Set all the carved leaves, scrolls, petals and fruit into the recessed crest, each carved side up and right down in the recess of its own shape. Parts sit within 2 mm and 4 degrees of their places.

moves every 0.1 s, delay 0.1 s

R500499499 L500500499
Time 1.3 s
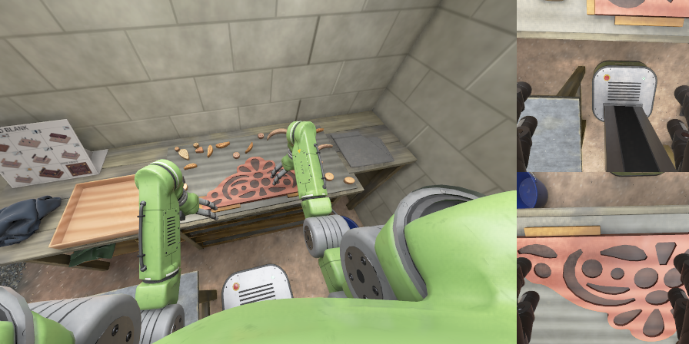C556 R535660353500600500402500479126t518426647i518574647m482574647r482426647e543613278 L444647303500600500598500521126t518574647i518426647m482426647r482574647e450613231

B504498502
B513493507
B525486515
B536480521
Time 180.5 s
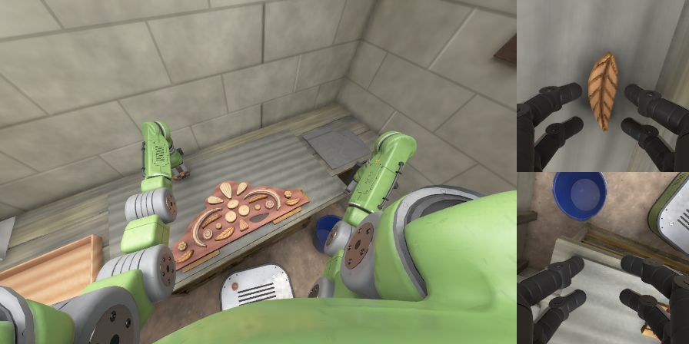C556 R597654334500600500435500424033t519476647i518524646m482524646r482475647e557615272 L407674368500600500441500581038t519527646i518473647m482473647r482527647e430609294

L500507499
L500504499
hold
hold
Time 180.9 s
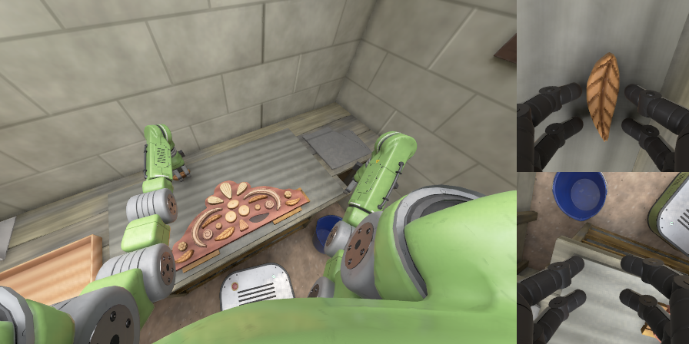C556 R597654334500600500435500424033t519476647i518524646m482524646r482475647e557615272 L407676368500600500441500581038t519527646i518473647m482473647r482527647e430610294

hold
L499501498t500495500i500506500m500506500r500494500
Lt500489500i500511500m500511500r500488500
L500501499t500488500i500512500m500512500r500488500
Lt500488500i500512500m500512500r500488500
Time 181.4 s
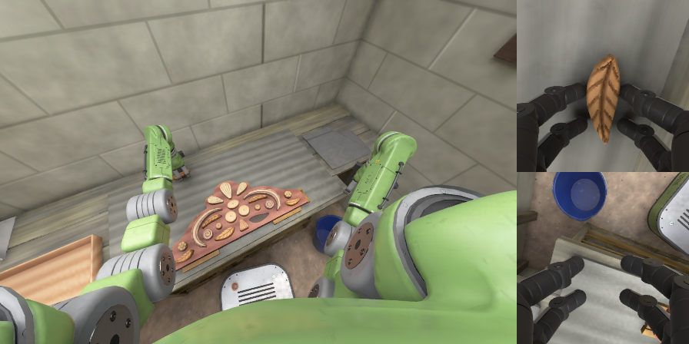C556 R597654334500600500435500424033t519476647i518524646m482524646r482475647e557615272 L407677368500600500441500581026t519520647i518478647m482481647r482518647e430610294

Lt500498498i500507497m500503498r500497498
Lt500494496i500514494m500507496r500493496
Lt500489494i500519491m500512493r500489493
Li500517493m500510495
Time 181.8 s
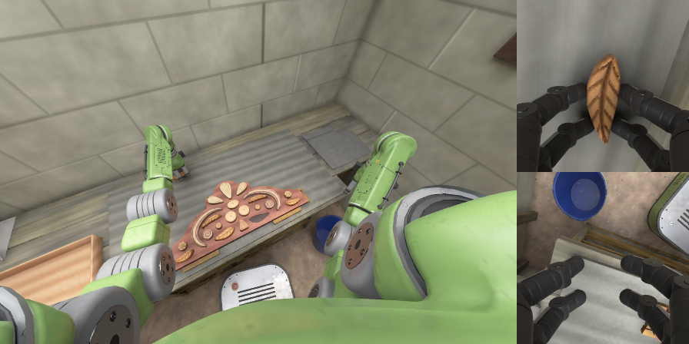C556 R597654334500600500435500424033t519476647i518524646m482524646r482475647e557615272 L407677368500600500441500581024t519520646i518480646m482486645r482515645e430610294

Lt500490497i500514495m500506498r500492497
Lt500492497i500511496m500503499r500495498
Li500512496
L500498499
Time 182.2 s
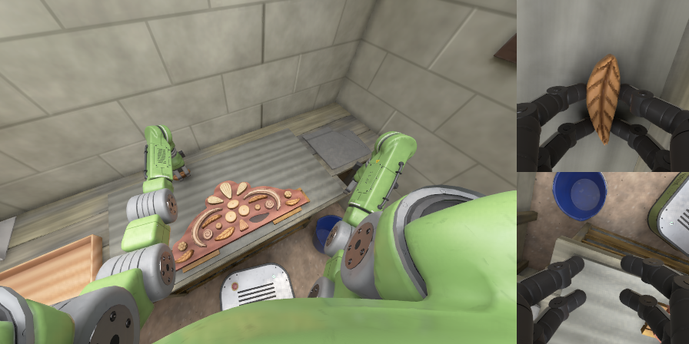C556 R597654334500600500435500424033t519476647i518524646m482524646r482475647e557615272 L407677368500600500441500581024t519520646i518479646m482485645r482515645e430610294

L500491499
Re500501501 L500484499e500491500
L500478498
L501477497
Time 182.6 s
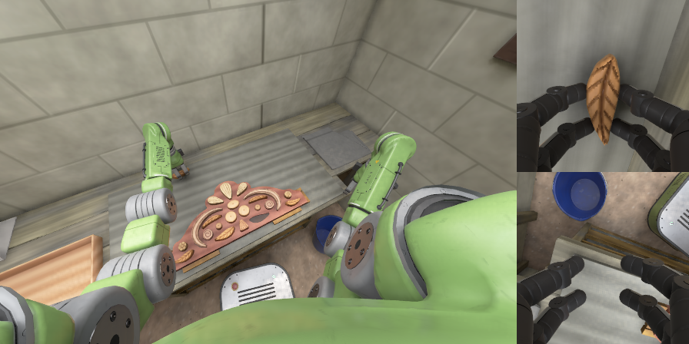C556 R597655334500600500435500424033t519476647i518524646m482524646r482475647e557616272 L407672368500600500441500581024t519520646i518479646m482485645r482515645e430608293

L509480493
L518484489500501500500
L530490482500503500500i500514495
L541494476500504500500t500490497i500515495m500506498r500493498
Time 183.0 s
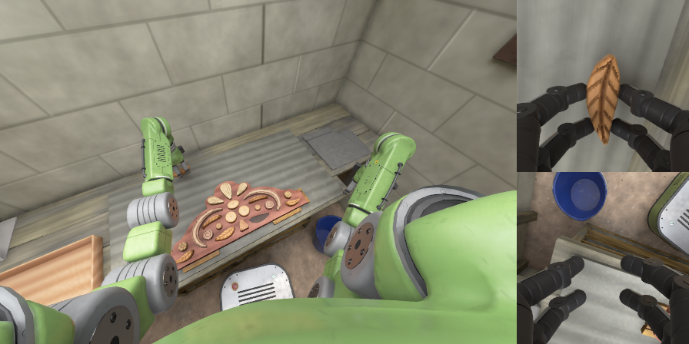C556 R597655334500600500435500424033t519476647i518524646m482524646r482475647e557616271 L415665363500600501443499582024t519520646i518479646m482485645r482515645e435610288

L550497470499504500500t500489496i500517494m500508497r500492497
L556499466499504499500i500518493r500491497
L559501465499504499500
L559501465499505499500
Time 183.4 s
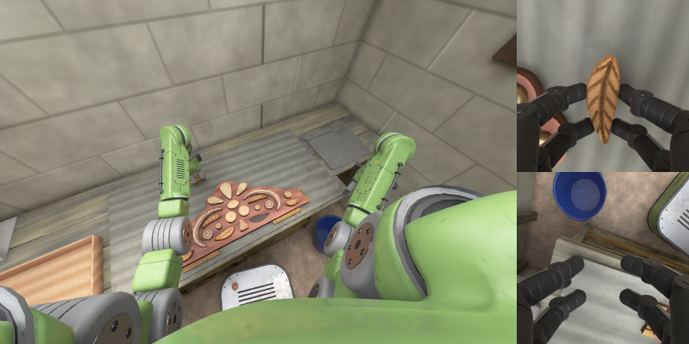C556 R597655334500600500435500424033t519476647i518524646m482524646r482475647e557616272 L438664349499600501448499585024t519520646i518480646m482486645r482514645e445617273

L559501465499505499500t500488496
L559501465499505500500
L559501465499505500500
L559501465499504499500
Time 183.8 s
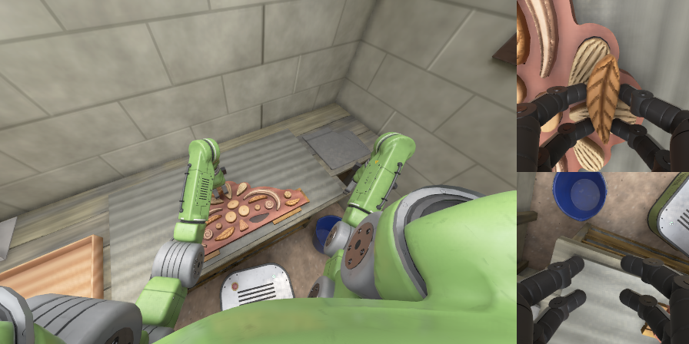C556 R597655334500600500435500424033t519476647i518524646m482524646r482475647e557616272 L464665335499600501454499589024t519520646i518479646m482486645r482514645e453621260

L559502466499504499500
L558503466499505499500
L553504469499505499500
L545504472499504499500
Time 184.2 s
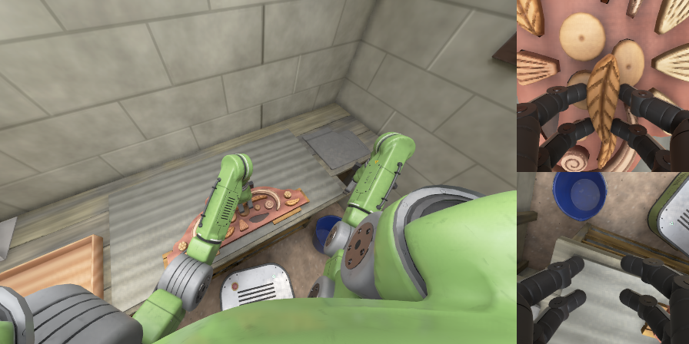C556 R596655334500600500435500424033t519476647i518524646m482524646r482475647e557616272 L489666321499600500460499592024t519520646i518479646m482486645r482514645e458623253

L536504478
L527503483500502499500
L518502489
L510501493500501499500t500492497i500513496m500502500r500497500
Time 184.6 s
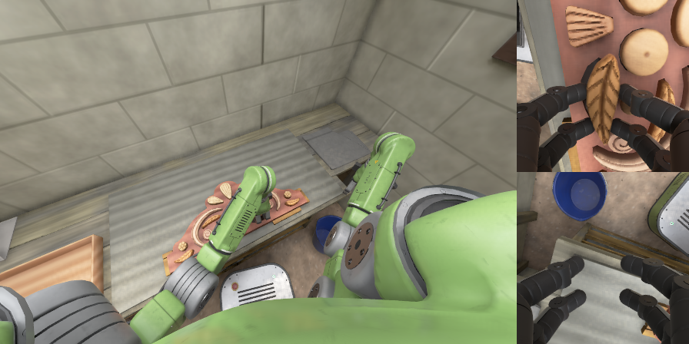C556 R596655334500600500435500424033t519476647i518524646m482524646r482475647e557616272 L502667313499600500463499593024t519520646i518479646m482486645r482514645e461625251

L504500496
Li500513495r500497499
hold
hold
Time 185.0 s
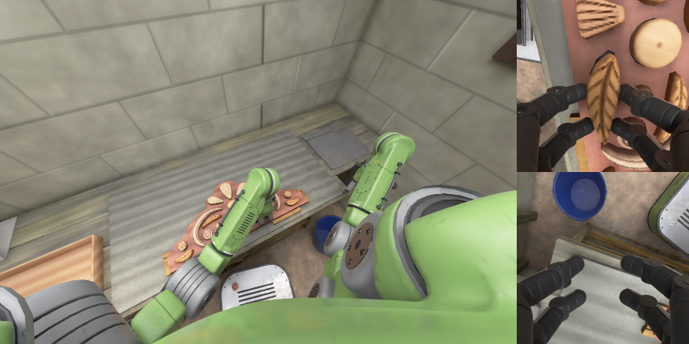C556 R596655334500600500435500424033t519476647i518524646m482524646r482475647e557616272 L503667313500600500463500593024t519520646i518479646m482485646r482515646e461625251

hold
L500504499
L500508499
L499509499
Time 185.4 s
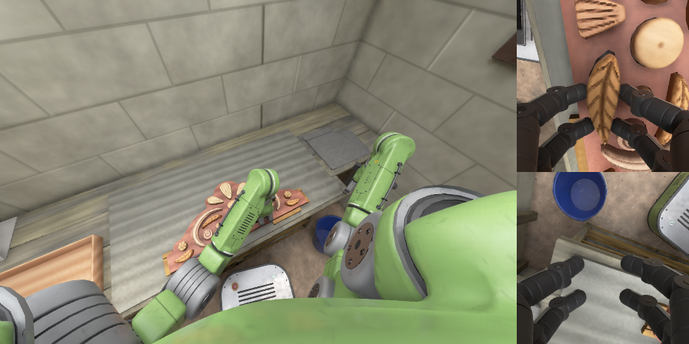C556 R596655334500600500435500424033t519476647i518524646m482524646r482475647e557616272 L503669313500600500464500593024t519520646i518479646m482485646r482515646e461626251

L499509499
L499508499
L499506499
L499504499
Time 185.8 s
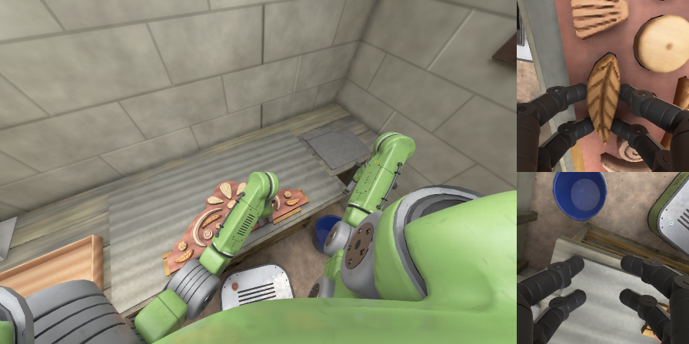C556 R596655334500600500435500424033t519476647i518524646m482524646r482475647e557616272 L503673313500600500463500593024t519520646i518479646m482485646r482515646e460628251

L500503499
hold
Lt500490496i500514495m500503499r500495498
hold
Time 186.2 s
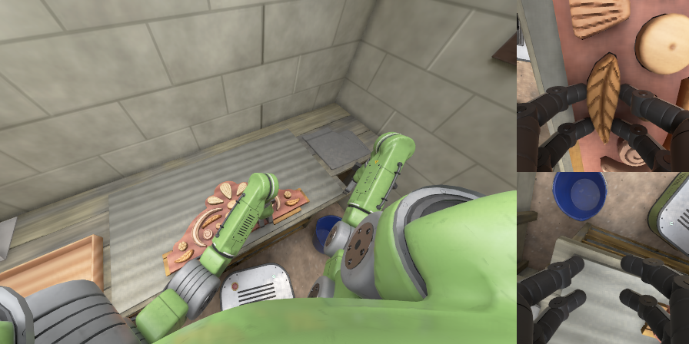C556 R596655334500600500435500424033t519476647i518524646m482524646r482475647e557616272 L503674313500600500463500593024t519520646i518479646m482485645r482515646e461628251

hold
Rt500495500i500505501m500506501r500495500 L499501499t500495498i500507498m500502499r500498499
Rt500489500i500511501m500511501r500490500 Lt500501500i500501500m500500501r500501500
Rt500484500i500516500m500516500r500485500 Li500499500m500499500
Rt500483500i500518500m500518500r500482500 Lt500501500i500498500m500498500r500502500
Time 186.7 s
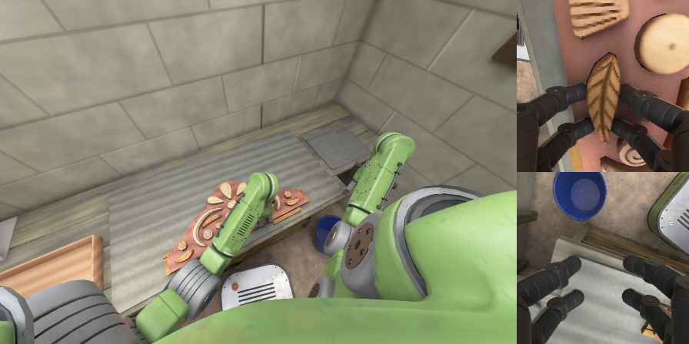C556 R596655334500600500435500424047t519468647i518531647m482531647r482469647e557616272 L503674313500600500463500593026t519521646i518479646m482485646r482516646e461628251

Rt500485500i500516500m500517500r500484500 Lt500502500i500497500m500497500r500502500
Ri500511500 Lt500503500i500497500m500496500r500503500
Lt500509501i500491501m500487501r500510501
Rm500502499 L499499498t500510501i500490501m500485501r500512501
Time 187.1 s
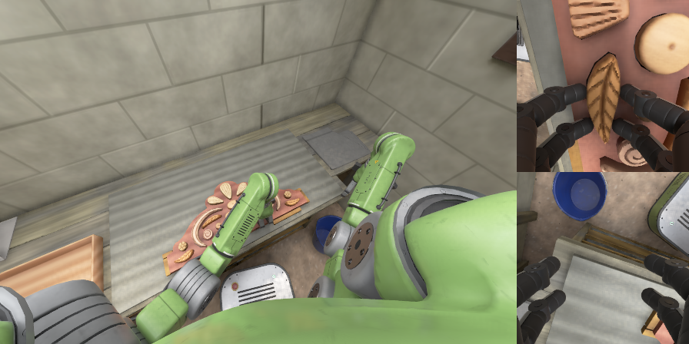C556 R596655334500600500435500424081t519451647i518548647m482549647r482452647e557616272 L503674313500600500463500593030t519523646i518477645m482483645r482518645e461628251

L499491498t500509501i500489502m500485501r500512501
L499481499t500503500i500492501m500489500r500507500
L499472499t500498500i500501500m500499500r500501500
L498469499i500504500m500503500
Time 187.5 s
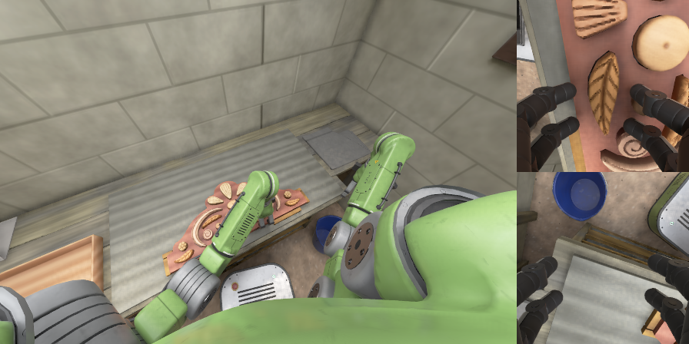C556 R596655334500600500435500424083t519451647i518550647m482550646r482451647e557616272 L503668313500600500464500593050t519532647i518466647m482467646r482530646e461625251

R499499499 L490472500t500497500i500505500
R499499500 L480479502m500503500
R498499501 L467487504
R498499502 L456492505
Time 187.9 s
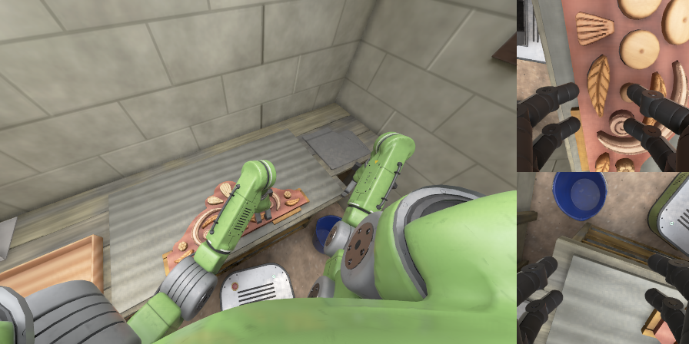C556 R596655334500600500435500424083t519451647i518550647m482550646r482451647e557616273 L497657314500600501464500593042t519529647i518471647m482471646r482529646e458619250

R498499502 L446496506
R498499502 L439499508
R498499502 L437500508
R498499502 L437500508
